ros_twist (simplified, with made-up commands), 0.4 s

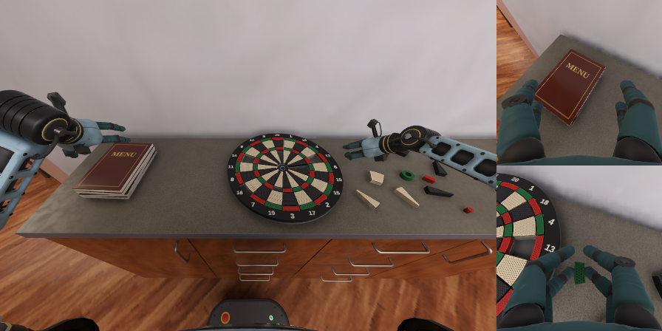R 632 -410 74, 62 27 -73, 40 -92 0, 11, tips 19 -14 131, 19 14 131, -19 15 132, -19 -15 131. L 510 434 218, 61 35 -71, 50 -87 0, 112, tips 19 66 131, 19 -66 131, -19 -66 131, -19 66 131. Base. Head 0 47. Camera 133 0 522, 68 0 -73, 0 -100 0

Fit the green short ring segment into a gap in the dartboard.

right_twist: {linear: {x: -0.097, y: 0.196, z: 0.016}, angular: {x: 0.00, y: 0.00, z: 0.53}}
right_gripper: {position: 0.011}
right_thumb: {thumb_x: 0.000, thumb_y: 0.000, thumb_z: 0.000}
right_index: {index_x: 0.000, index_y: 0.000, index_z: 0.000}
right_middle: {middle_x: 0.000, middle_y: 0.000, middle_z: 0.000}
right_ring: {ring_x: 0.000, ring_y: 0.003, ring_z: 0.000}
left_twist: {linear: {x: 0.000, y: 0.000, z: 0.000}, angular: {x: 0.00, y: 0.00, z: 0.00}}
left_gripper: {position: 0.112}
left_thumb: {thumb_x: 0.000, thumb_y: 0.000, thumb_z: 0.000}
left_index: {index_x: 0.000, index_y: 0.000, index_z: 0.000}
left_middle: {middle_x: 0.000, middle_y: 0.000, middle_z: 0.000}
left_ring: {ring_x: 0.000, ring_y: 0.000, ring_z: 0.000}
cmd_vel: {linear: {x: 0.000, y: 0.000}, angular: {z: 0.000}}
head: {pan: 0.00, tilt: 0.00}
